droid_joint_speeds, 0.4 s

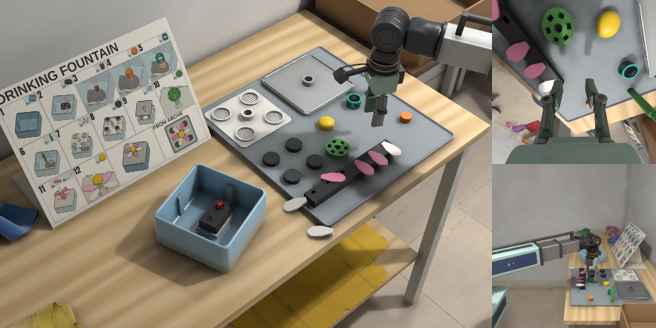R joints 60 93 84 87 0 -93 -32, 362 -548 88, 1 0 -100, -48 -88 -1, 39. Torso joints 596. Base. Camera 1320 125 1109, -45 -52 -72, -76 65 0

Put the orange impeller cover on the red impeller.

[0.28, -0.08, -0.052, -0.052, -0.01, 0.09, -0.25, 0.55, 0.000, 0.000, 0.000, 0.000]
